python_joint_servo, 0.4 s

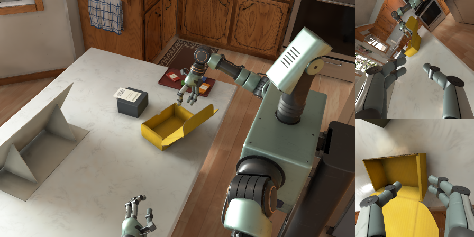R joints 16 48 95 69 -99 122, 497 -393 1034, 14 35 -93, -35 -86 -38, 56, tips 0 -37 146, 12 36 147, -12 37 147. L joints -23 63 113 139 -57 -58, 383 214 1088, 19 -96 -22, -63 5 -77, 34, tips 0 26 145, 12 -25 147, -12 -25 146. Torso joints 814. Base. Camera 58 787 2073, 27 -69 -67, -91 -41 4
right.servo_j([0.277, 0.836, 1.666, 1.209, -1.721, 2.124])
right.gripper.move(0.056)
right.move_thumb(0.000, -0.037, 0.146)
right.move_index(0.012, 0.036, 0.147)
right.move_middle(-0.012, 0.037, 0.147)
left.servo_j([-0.398, 1.094, 1.969, 2.425, -0.988, -1.007])
left.gripper.move(0.034)
left.move_thumb(0.000, 0.026, 0.145)
left.move_index(0.012, -0.025, 0.147)
left.move_middle(-0.012, -0.025, 0.146)
torso.move(0.814)
base.move(0.000, 0.000, 0.000)

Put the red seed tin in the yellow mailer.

right.servo_j([0.423, 0.834, 1.462, 0.964, -1.786, 2.245])
right.gripper.move(0.057)
right.move_middle(-0.012, 0.036, 0.147)
left.servo_j([-0.399, 1.095, 1.969, 2.426, -0.987, -1.008])
